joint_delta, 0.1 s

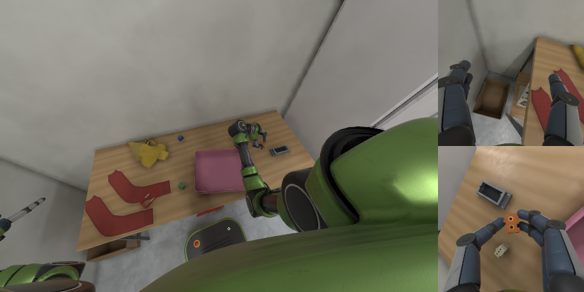R joints 9 7 100 -61 -86 -146, 456 -449 104, -34 -48 -81, -50 82 -28, 19, tips 0 -18 144, 12 18 146, -12 18 146. L joints 66 32 72 69 -112 35, 498 682 183, 79 3 -61, 10 -99 8, 126, tips 0 75 145, 12 -74 147, -12 -74 147. Torso joints 608. Base. Camera 99 -24 821, 51 -21 -84, -37 -93 0

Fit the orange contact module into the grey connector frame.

R663626343585407517485t500510496i500490497m500490497 B500500500
